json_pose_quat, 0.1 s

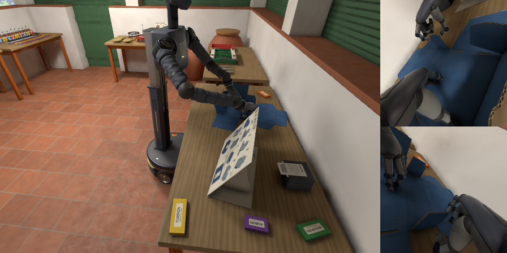R 642 -135 52, 19 25 -95, 58 75 31, 28, tips 16 16 107, 16 77 107, 7 43 74, -10 40 66, -21 39 59. L 500 27 16, 1 -1 -100, -84 55 -2, 92, tips 15 5 125, 21 -103 125, 4 -100 125, -12 -104 122, -28 -103 103. Base. Camera 666 -1380 780, -28 77 -57, 94 34 0
{"right": {"position": [0.642, -0.135, 0.052], "rotation": [0.051, 0.321, 0.934, 0.149], "gripper": 0.028, "thumb": [0.016, 0.016, 0.107], "index": [0.016, 0.077, 0.107], "middle": [0.007, 0.043, 0.074], "ring": [-0.010, 0.040, 0.066], "little": [-0.021, 0.039, 0.059]}, "left": {"position": [0.500, 0.027, 0.016], "rotation": [0.005, -0.474, 0.880, -0.007], "gripper": 0.092, "thumb": [0.015, 0.005, 0.125], "index": [0.021, -0.103, 0.125], "middle": [0.004, -0.100, 0.125], "ring": [-0.012, -0.104, 0.122], "little": [-0.028, -0.103, 0.103]}, "base": [0.000, 0.000, 0.000]}

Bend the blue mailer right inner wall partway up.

{"right": {"rotation": [0.049, 0.321, 0.934, 0.147], "gripper": 0.029, "thumb": [0.016, 0.017, 0.107], "index": [0.016, 0.076, 0.108], "ring": [-0.010, 0.040, 0.065], "little": [-0.021, 0.040, 0.059]}, "left": {"position": [0.498, 0.030, 0.004], "rotation": [-0.002, -0.474, 0.880, 0.002], "gripper": 0.095, "thumb": [0.015, 0.009, 0.124], "index": [0.021, -0.102, 0.125], "middle": [0.004, -0.103, 0.125]}}
